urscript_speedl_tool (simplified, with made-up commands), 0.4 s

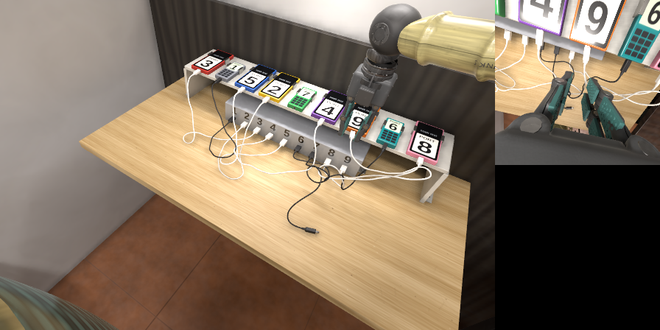R 283 423 529, 0 100 0, 85 0 -53, 28. Camera 1427, 4 73 68, 100 -6 0

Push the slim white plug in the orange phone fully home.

speedl(in_tool([0.007, 0.020, 0.047, 0.00, 0.00, -0.32]), a=5)
rq_move(192)
